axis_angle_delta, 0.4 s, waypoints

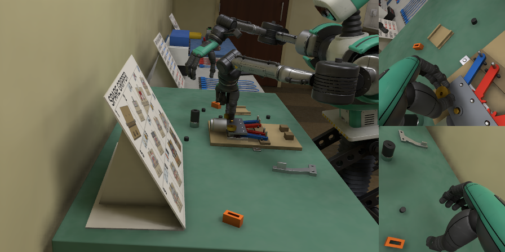R 555 -151 128, 0 -1 -100, 86 51 -1, 67, tips 15 6 125, 21 88 126, 4 88 126, -12 88 122, -28 90 109. L 464 86 52, 0 1 -100, 13 99 1, 16, tips 23 -32 123, 24 -60 125, 6 -65 125, -10 -41 57, -22 -42 51. Base. Camera 617 1288 446, -1 -94 -35, -100 0 5

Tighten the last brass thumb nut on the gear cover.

right position: 0.0 0.0 0.0; gripper: 6.6; thumb: 0.0 0.1 0.0; index: 0.0 -0.1 0.0; middle: 0.0 0.0 0.0; ring: 0.0 0.0 0.0
left position: 0.3 0.1 0.1; rotation: 0.00 0.00 -1.00 42.4; gripper: 0.0; thumb: -0.4 -2.3 -0.8; index: -0.2 1.2 -0.4; middle: 0.0 1.5 -0.6; ring: -0.1 -0.1 -0.1; little: 0.0 0.0 0.0
base: 0.0 0.0 0.0
